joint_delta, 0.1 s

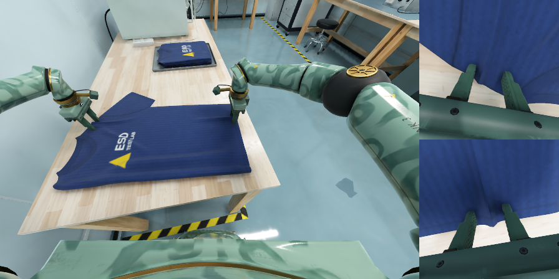R joints 98 11 -110 55 -104 84 -76, 617 -108 15, 0 1 -100, 100 8 0, 42. L joints 95 50 -108 48 -101 85 -114, 578 513 14, 0 -1 -100, -100 -9 0, 42. Torso joints 261. Base. Head 0 56. Camera 169 0 484, 57 0 -82, 0 -100 0

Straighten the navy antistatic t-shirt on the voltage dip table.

R497499500498499497501498 L496497501493502498498498 B500500500
